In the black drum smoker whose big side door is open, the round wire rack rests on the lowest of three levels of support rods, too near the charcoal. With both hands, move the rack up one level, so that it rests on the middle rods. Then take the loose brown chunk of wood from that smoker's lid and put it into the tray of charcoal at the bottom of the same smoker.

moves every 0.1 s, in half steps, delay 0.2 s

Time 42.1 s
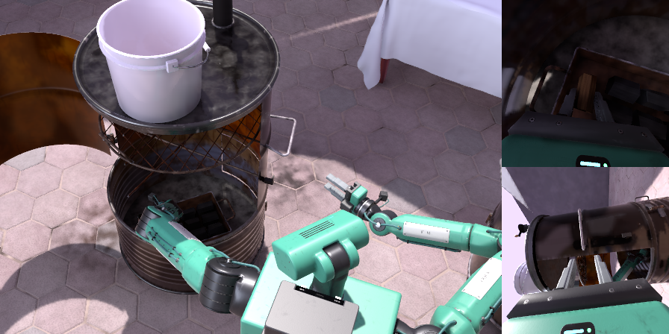C548 R569848556429496571500600506036e682818471 L420980603465588532582513556035e443865521

L502512499502500499510
hold
hold
hold
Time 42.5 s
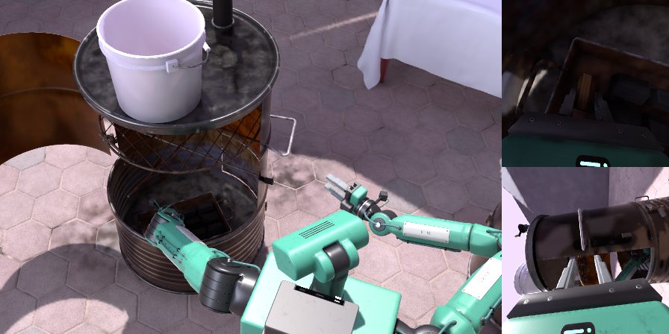C548 R569848556429496571500600506036e682818471 L420985603465588533582512556045e446869520

hold
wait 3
L500490500
L500480497
L500466497
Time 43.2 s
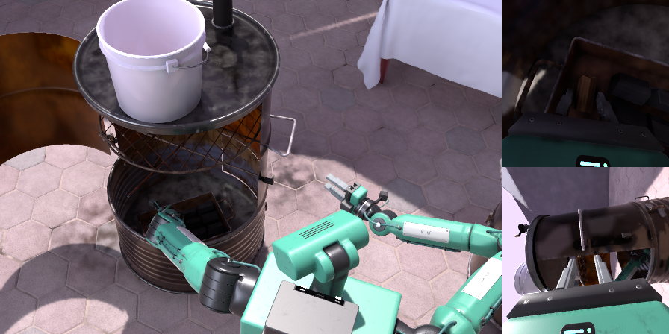C548 R569848556429496571500600506036e682818471 L420984603465588533582512556045e446869520

L502452499
L507438499503500498500
L514426499509498495500
L523420497515498490500
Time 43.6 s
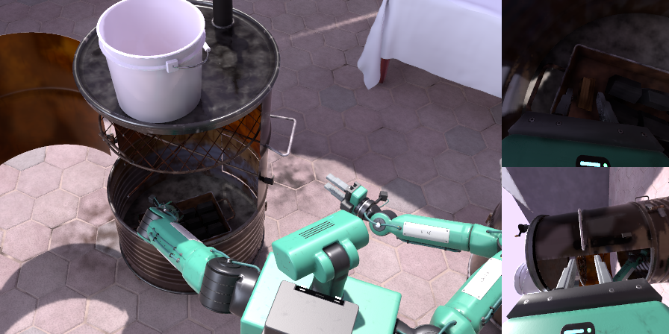C548 R569848556429496570500600506036e682818471 L421976603466588534582511556045e437860520

L533418497520498487500e440438476
L540416496525498483500e441442467
L549416497530498479500
L553416496533498477500
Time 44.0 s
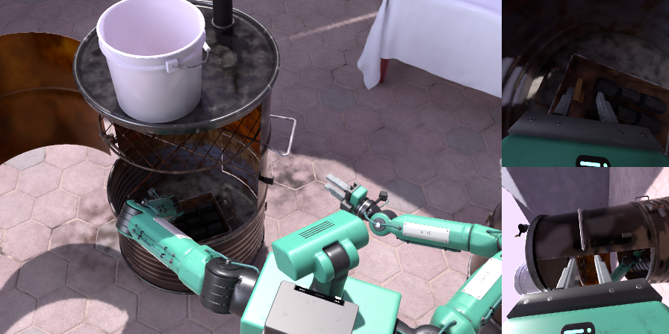C548 R569848556429496570500600506036e682818471 L427959603472585546582496558045e424846514

L553416496531498478500
L552414498531498478500
L549414494530500476500
L540416483527502476500
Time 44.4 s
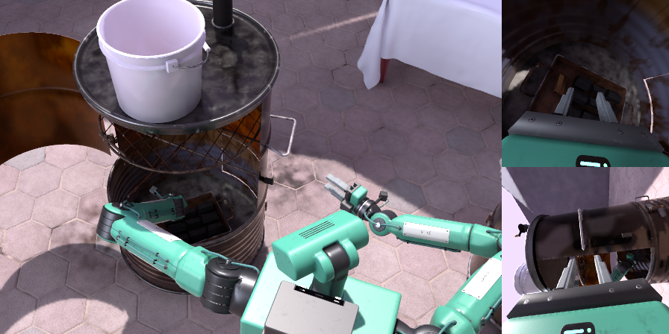C548 R569848556429496570500600506036e682818471 L438941602484575564578470555045e413839504

L530416474523502474500
L515418458518504471500
L502422445511508469500
L491424431504512466500
